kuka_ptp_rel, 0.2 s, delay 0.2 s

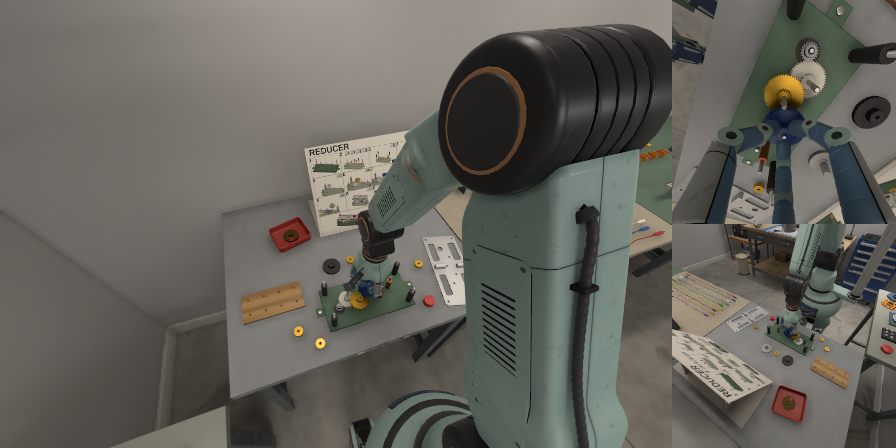R joints -8 24 129 -2 23 2, 364 51 70, 0 0 -100, 99 14 0, 13, tips 0 -14 146, 13 8 145, -13 7 146. Torso joints 315. Base. Camera 46 197 715, 65 -11 -76, -17 -99 0

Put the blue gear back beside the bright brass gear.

PTP_REL {A1 0.00, A2 0.09, A3 -0.05, A4 0.00, A5 -0.03, A6 -0.01}
GRIP(15.1)
SET_thumb({thumb_x 0.0, thumb_y -8.4, thumb_z 3.5})
SET_index({index_x 9.3, index_y 4.7, index_z 4.1})
SET_middle({middle_x -10.1, middle_y 5.6, middle_z 4.5})
